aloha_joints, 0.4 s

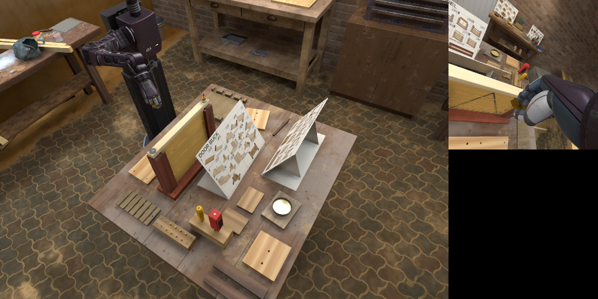R joints 119 50 -113 73 84 -65 41, 620 -337 420, 2 1 -100, 96 -28 2, 10, tips 13 25 104, 20 47 105, 6 49 105, -8 33 50, -17 31 48. Torso joints 742. Base. Camera 1535 -787 1232, -48 43 -77, 73 68 -8
[2.083, 0.874, -1.977, 1.278, 1.466, -1.129, 0.718, 0.13, 0.013, 0.025, 0.104, 0.020, 0.047, 0.105, 0.006, 0.049, 0.105, -0.008, 0.033, 0.050, -0.017, 0.031, 0.048, 0.742, 0.000, 0.000, 0.000]

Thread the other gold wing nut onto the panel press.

[2.084, 0.873, -1.977, 1.279, 1.465, -1.130, 0.720, 0.00, 0.014, 0.035, 0.101, 0.019, 0.041, 0.103, 0.005, 0.044, 0.102, -0.008, 0.034, 0.050, -0.016, 0.031, 0.048, 0.742, 0.023, -0.097, 0.063]
